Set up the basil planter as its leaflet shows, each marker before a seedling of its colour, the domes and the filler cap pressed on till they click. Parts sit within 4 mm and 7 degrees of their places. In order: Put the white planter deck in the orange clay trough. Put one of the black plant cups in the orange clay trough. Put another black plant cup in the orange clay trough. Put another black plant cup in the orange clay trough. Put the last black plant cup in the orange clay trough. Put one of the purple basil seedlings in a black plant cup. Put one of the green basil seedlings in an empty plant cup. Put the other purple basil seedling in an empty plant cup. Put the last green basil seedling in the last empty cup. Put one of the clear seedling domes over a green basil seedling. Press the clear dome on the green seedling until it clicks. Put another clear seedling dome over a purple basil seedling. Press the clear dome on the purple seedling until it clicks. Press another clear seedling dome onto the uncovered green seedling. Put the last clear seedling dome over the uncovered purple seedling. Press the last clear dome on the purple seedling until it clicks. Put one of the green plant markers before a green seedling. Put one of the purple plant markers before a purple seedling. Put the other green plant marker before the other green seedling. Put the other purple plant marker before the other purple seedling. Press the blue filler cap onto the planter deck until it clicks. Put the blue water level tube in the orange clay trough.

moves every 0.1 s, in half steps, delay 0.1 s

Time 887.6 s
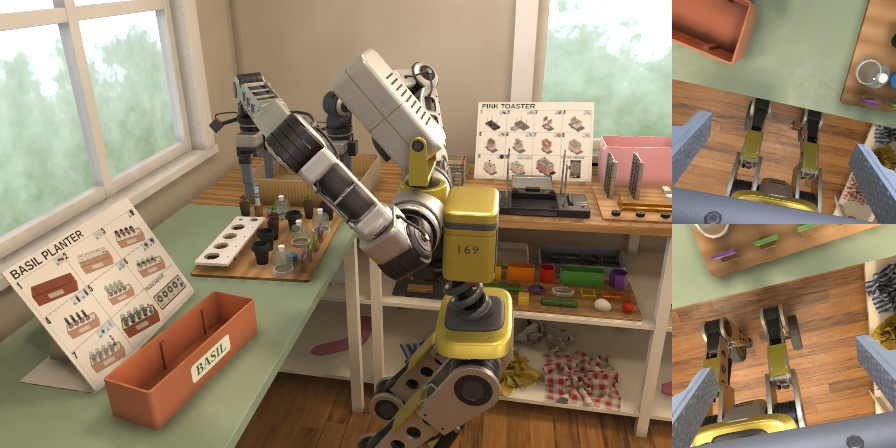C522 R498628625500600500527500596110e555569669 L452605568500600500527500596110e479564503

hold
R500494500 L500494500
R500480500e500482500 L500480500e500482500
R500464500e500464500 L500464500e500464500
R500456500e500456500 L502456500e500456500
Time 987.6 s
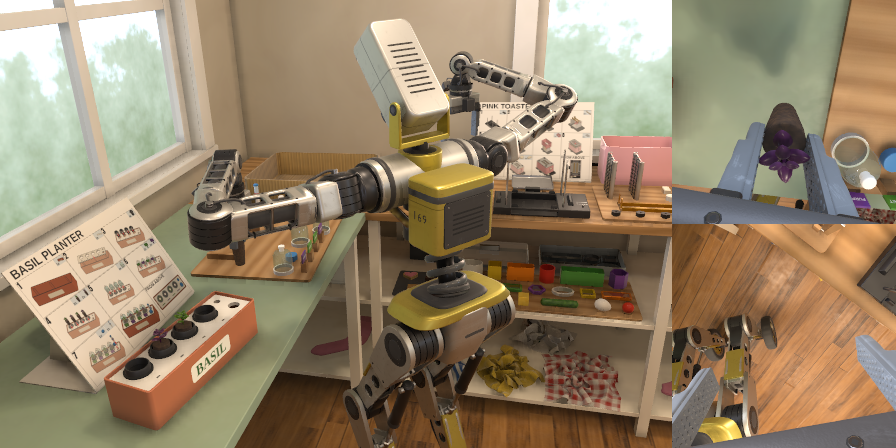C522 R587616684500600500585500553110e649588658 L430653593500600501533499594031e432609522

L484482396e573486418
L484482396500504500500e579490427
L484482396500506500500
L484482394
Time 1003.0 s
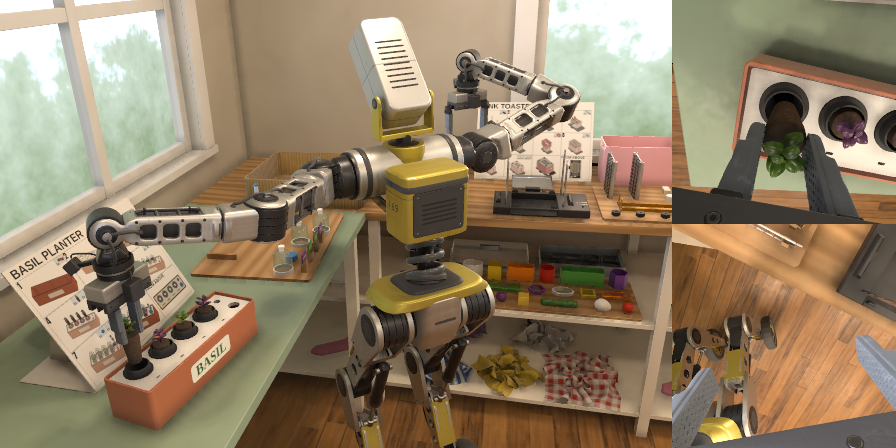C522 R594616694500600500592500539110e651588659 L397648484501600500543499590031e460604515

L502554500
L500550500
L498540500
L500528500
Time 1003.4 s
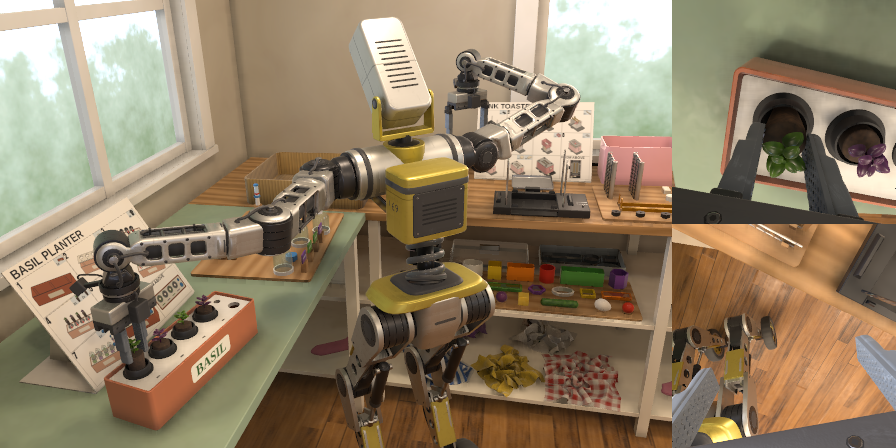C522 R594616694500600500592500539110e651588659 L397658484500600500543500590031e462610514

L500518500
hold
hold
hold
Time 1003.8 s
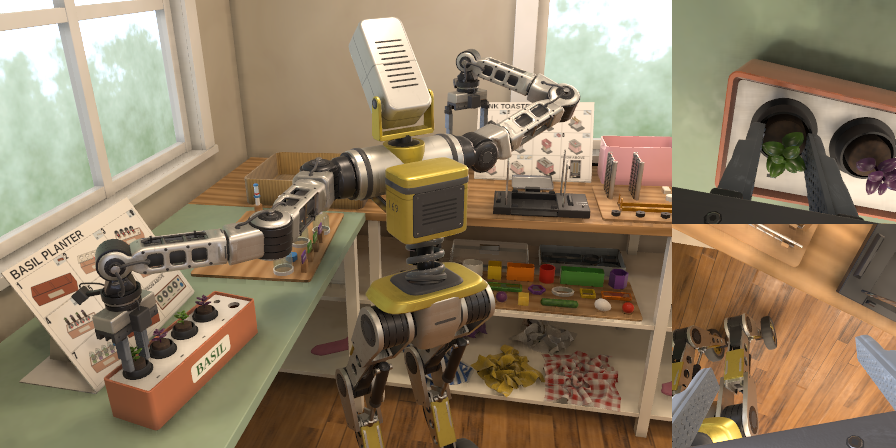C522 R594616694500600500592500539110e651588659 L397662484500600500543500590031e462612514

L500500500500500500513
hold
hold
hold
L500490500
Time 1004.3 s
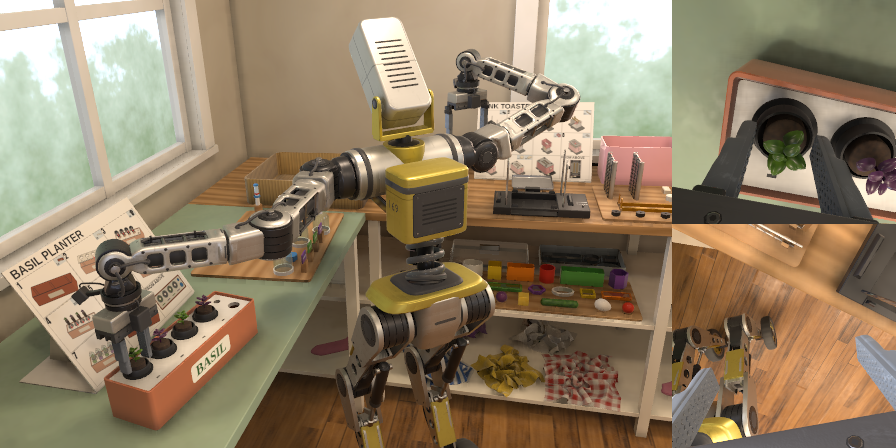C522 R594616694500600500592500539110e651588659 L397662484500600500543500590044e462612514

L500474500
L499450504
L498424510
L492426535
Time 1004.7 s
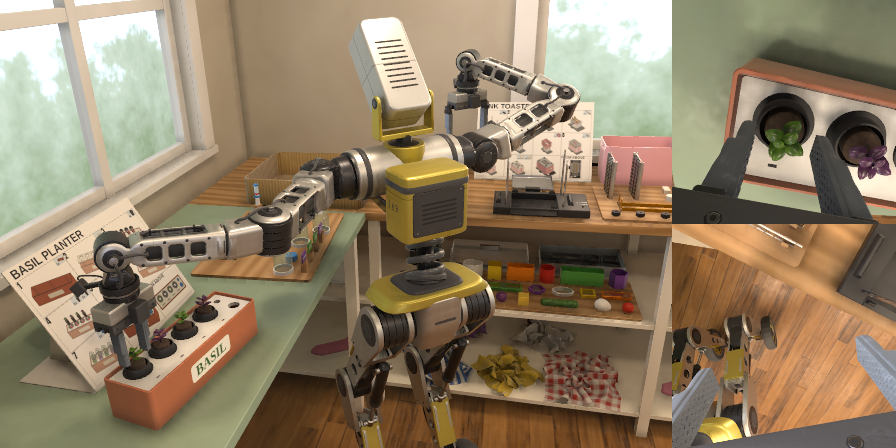C522 R594616694500600500592500539110e651588659 L397656484500600500543500590044e462609514

L484454572500498500500
L479482596e509492498
L479498604502496500500
L485504607
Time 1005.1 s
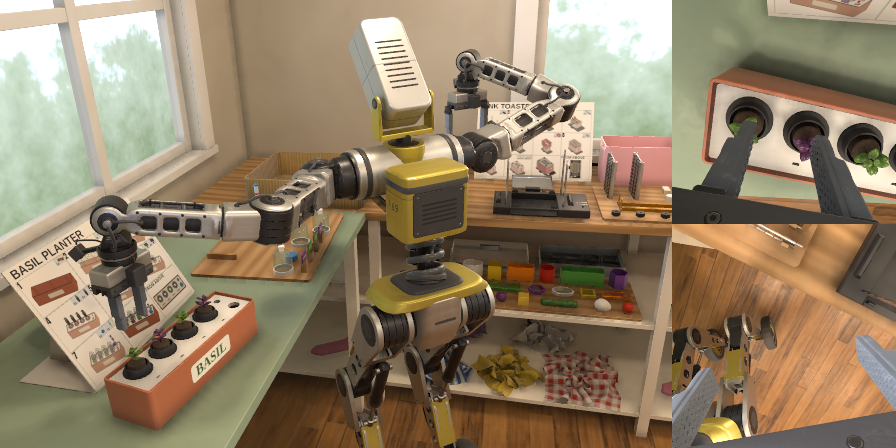C522 R594616694500600500592500539110e651588659 L394645497499600500542501591044e463604514

L490506608502498498500
L498506610500496498500
L508508610
L517506608502498500500
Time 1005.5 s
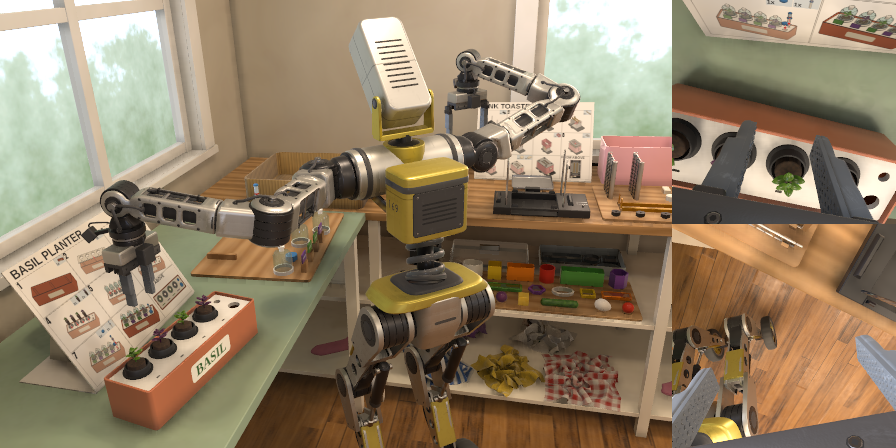C522 R594616694500600500592500539110e651588659 L392646518500600500540500592044e462606514

L519506607502498500500
L519506607502496500497
L521506607
L521506607502498500500
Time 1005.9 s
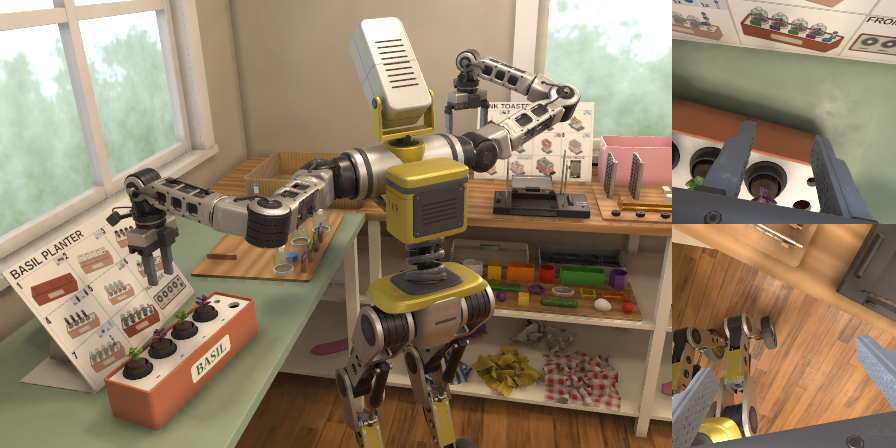C522 R594616694500600500592500539110e651588659 L396647541500600499538501592044e461606515

L523506608502496500500e462502516
L523506608e455504519
L524506606500498498500e448502523
L524506606500498498500e442494530
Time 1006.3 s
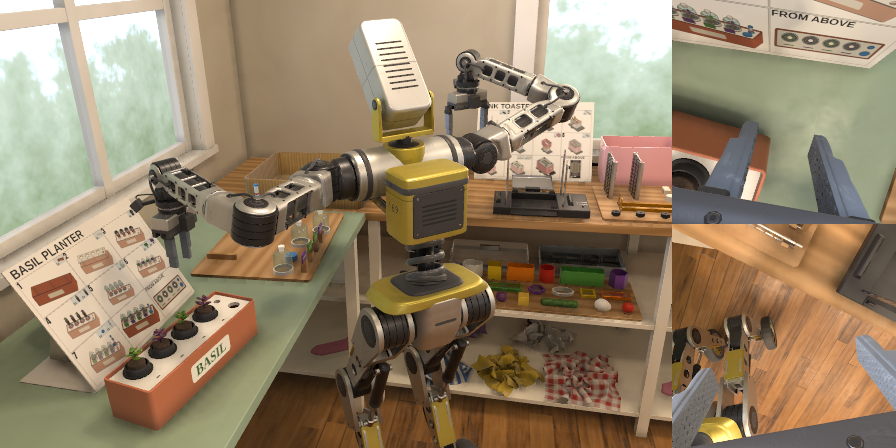C522 R594616694500600500592500539110e651588659 L402649567499600500536500593041e453607518

L524506606500496498500e436500537
L524504606502496500500
L524504604
L526506604500498500500
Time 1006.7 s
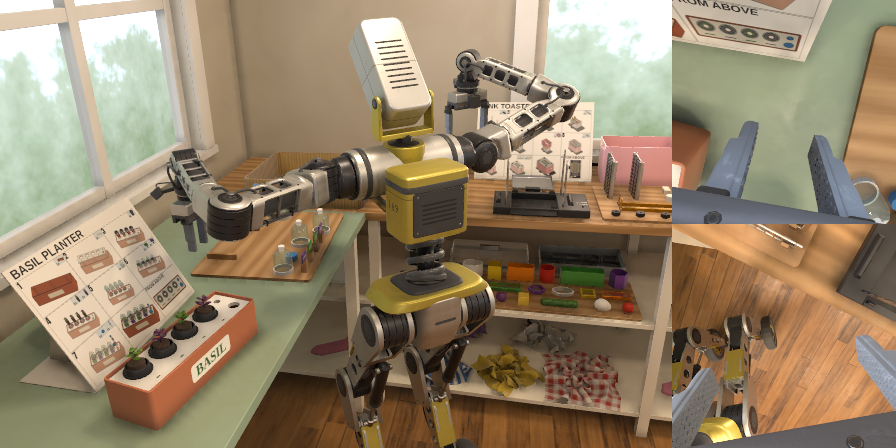C522 R594616694500600500592500539110e651588659 L407650590500600500533500594041e439606527

L528506606500496498500
L528506605
L526506604502498500500
L528506605502496500500
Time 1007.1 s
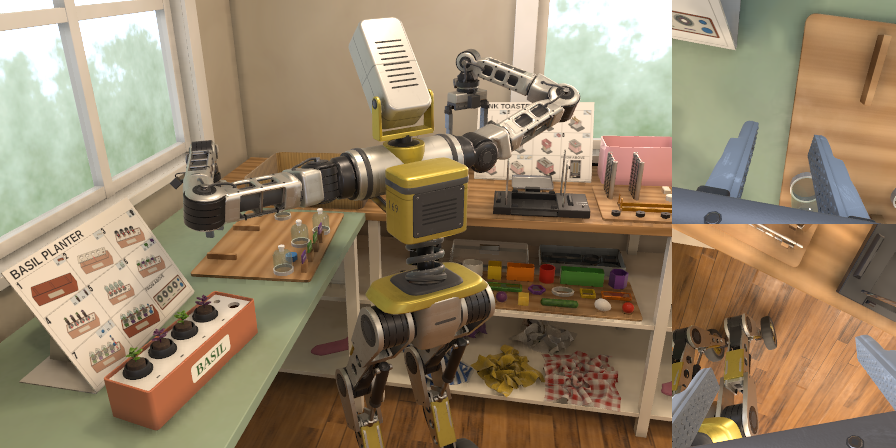C522 R594616694500600500592500539110e651588659 L413651613500600500532500595041e424606543

L528504605
L529504603500498500500
L531506603500498500500
L531506603502496500500e478512608
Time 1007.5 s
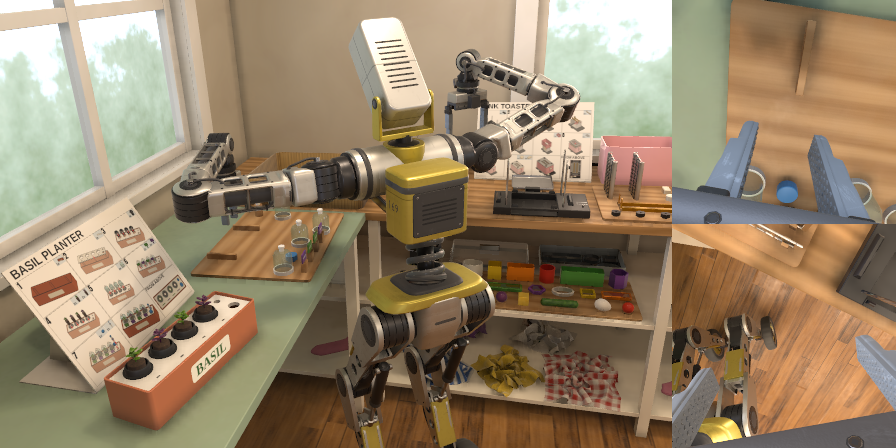C522 R594616694500600500592500539110e651588659 L420652636500600500530500596041e413610565

L531506603
L531504603502498500497
L532506603500498500500
L532506603
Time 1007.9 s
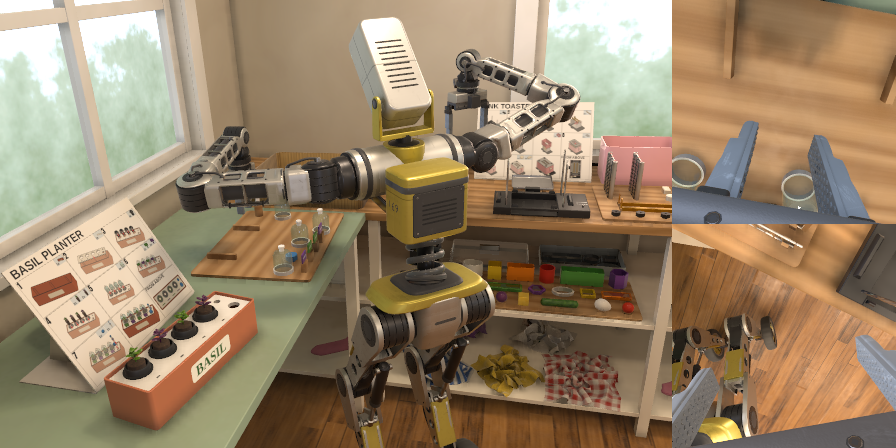C522 R594616694500600500592500539110e651588659 L427654658500600500527500596040e411613590

L532504603502498500500
L532504603502496500500
L533506601502496500500e537494594
L535508602
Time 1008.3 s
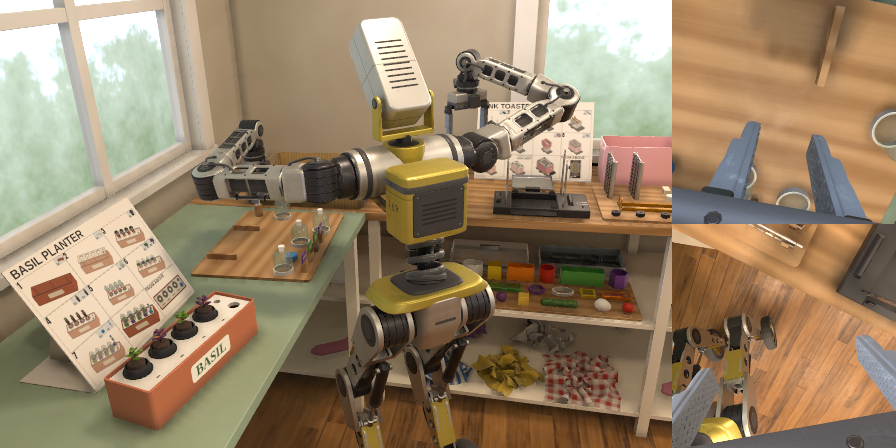C522 R594616694500600500592500539110e651588659 L434655681500600500525500597038e416615613

L533508601502498500500
L533512601502498500500
L532516597502496500500
L527520580
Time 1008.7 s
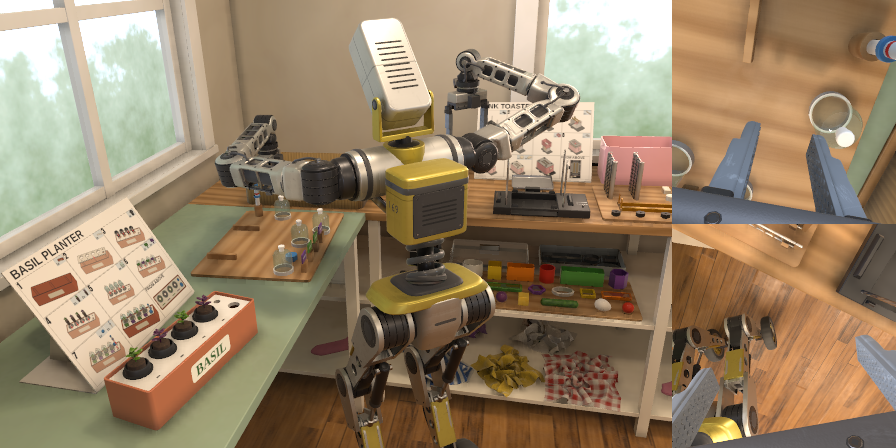C522 R594616694500600500592500539110e651588659 L442657703500600500523500597038e428614633

L517522553
L507518526
L500510508
hold
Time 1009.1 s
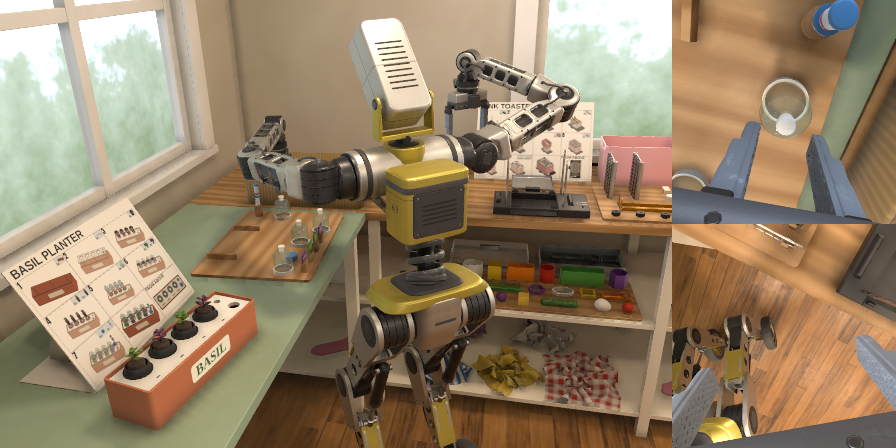C522 R594616694500600500592500539110e651588659 L447661715500600500522500598038e439614644

hold
L496514501
L496526501498500502500
L498532500
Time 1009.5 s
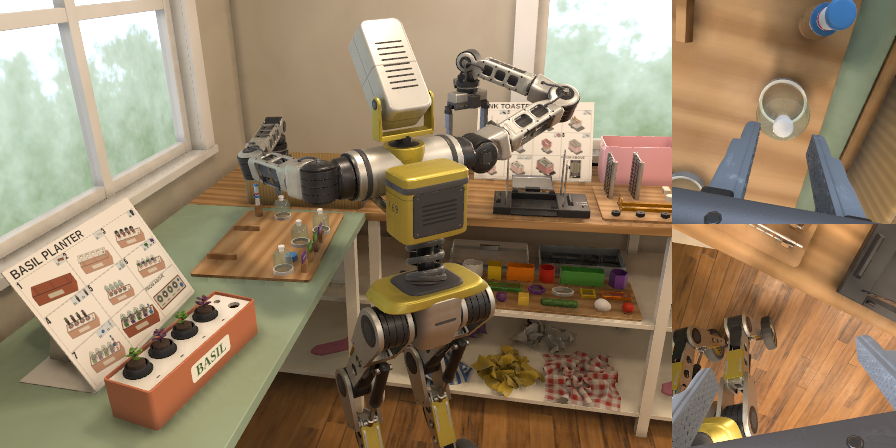C522 R594616694500600500592500539110e651588659 L446662716500600501522499598038e439615644

L500530500500500500500
L500518500
L498506500
hold
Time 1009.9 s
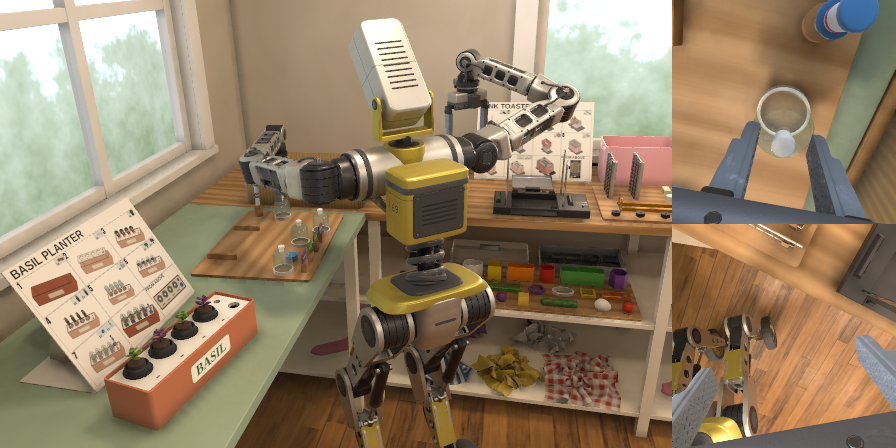C522 R594616694500600500592500539110e651588659 L446668716500600500522500598038e440617644

hold
L500500500500500500462
hold
hold
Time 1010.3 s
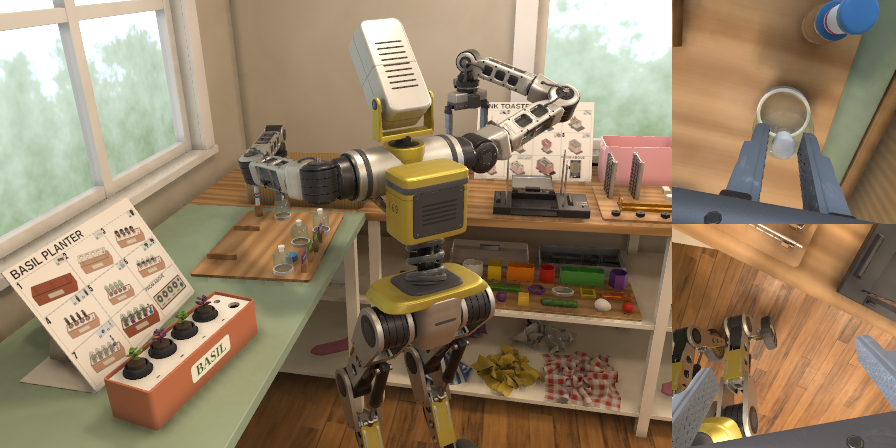C522 R594616694500600500592500539110e651588659 L446668716500600500522500598024e440617644

hold
L500496498
L497486493
L492476482
L480470453500504500500e451486454
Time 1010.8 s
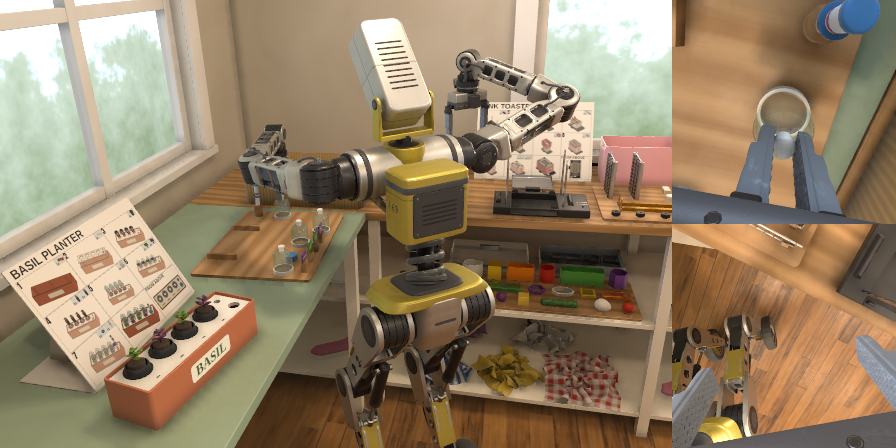C522 R594616694500600500592500539110e651588659 L446667715500600500522500598016e439617643

L467468425500506500500
L459468409500506498500
L458472405498506498500
L458474403498508500500
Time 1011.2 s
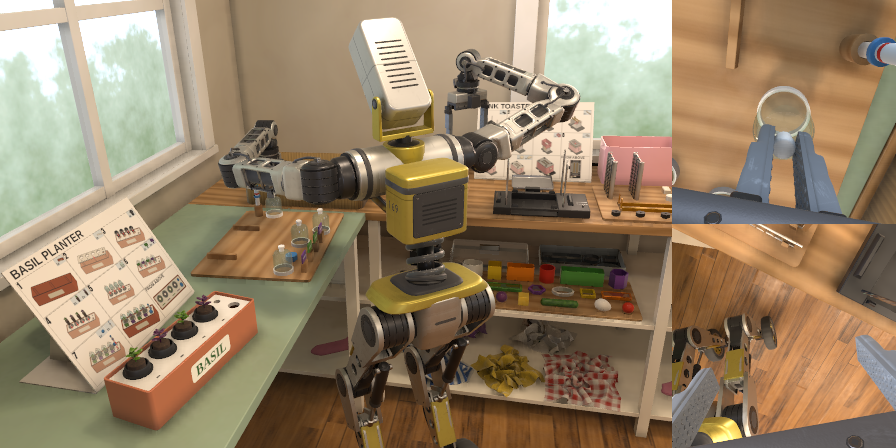C522 R594616694500600500592500539110e651588659 L439660701500600501525499597016e426615630

L458474403498508500500
L456476402498508500500
L458476403498506500500
L458476403498506500500
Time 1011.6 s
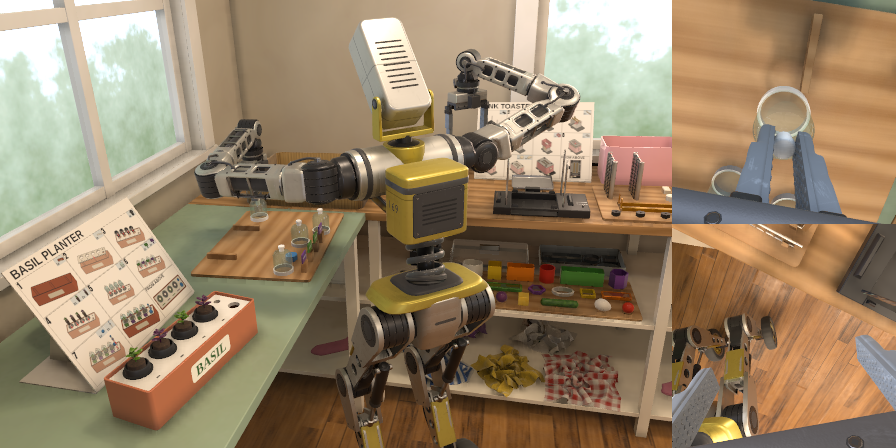C522 R594616694500600500592500539110e651588659 L430654680500600501531499595016e415614611

L458474403498508500500
L456476402498508500500
L456476402500508500500
L456476402500506498500
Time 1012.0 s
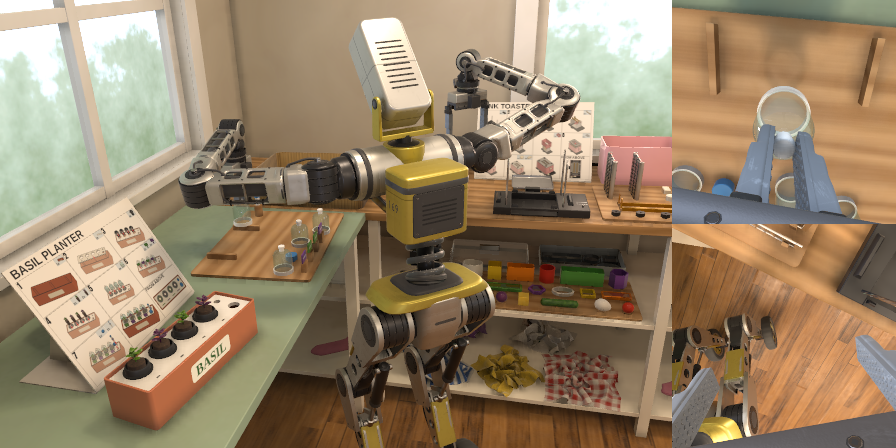C522 R594616694500600500592500539110e651588659 L420649659499600500536500593016e411612590

L458476403498506500500
L458476403498508500500
L458476405498508500500
L458474405500506500500
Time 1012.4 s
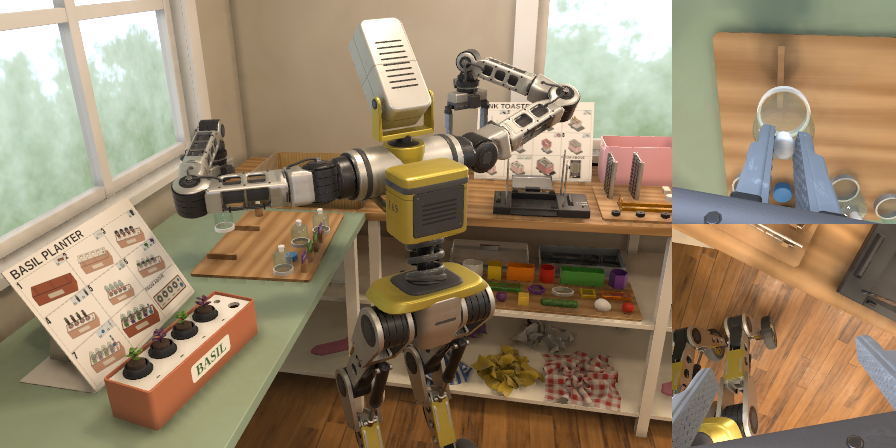C522 R594616694500600500592500539110e651588659 L411644638500600501541500591016e412610569

L458474405500506500500
L458476405498508500500
L458476405498508500500e530502437
L458476403500506500500e535500442
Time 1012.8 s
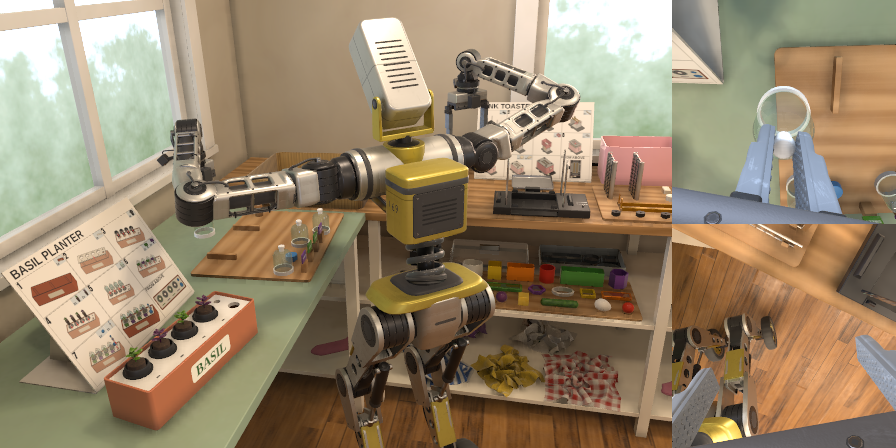C522 R594616694500600500592500539110e651588659 L403639620500600501545499589016e419608551

L458476403500506500500e539484445
L458478405498506500500e543468446
L458476405498506502500e543456454
L458474405500508502500e544450460
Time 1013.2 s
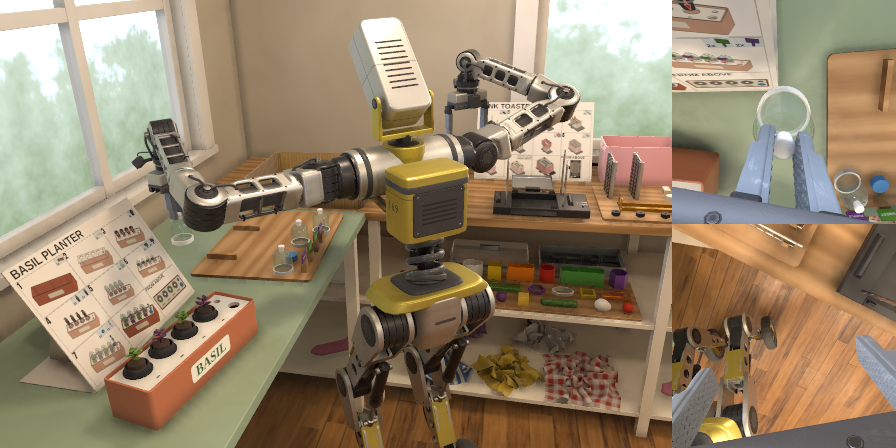C522 R594616694500600500592500539110e651588659 L392633596501600501550499587016e427605539

L458474405500508500500e544444469
L458476405500508500500e540442478
L458476405500508502500e536440487
L456476402500506502500e529440498
